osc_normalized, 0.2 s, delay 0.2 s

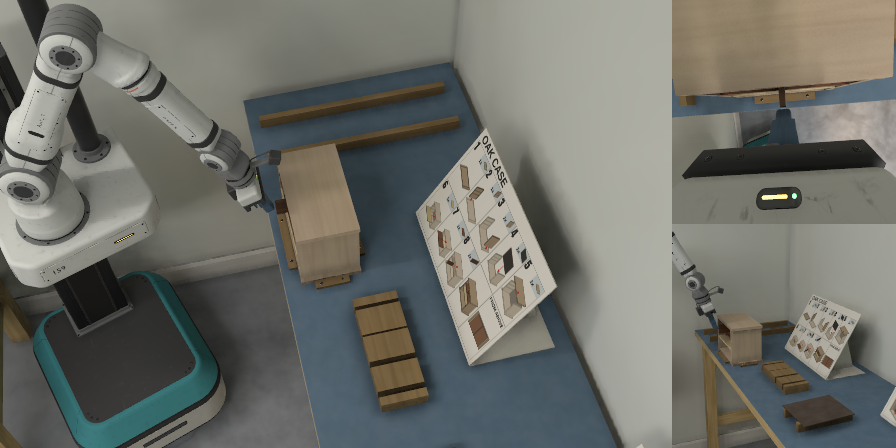R 305 416 155, 12 32 -94, 94 -33 0, 0. Base. Camera 1408 -20 1680, -52 28 -81, 53 85 -4

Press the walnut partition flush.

[0.020, 0.058, 0.003, 0.000, 0.000, 0.000, 1.00, 0.000, 0.000, 0.000]
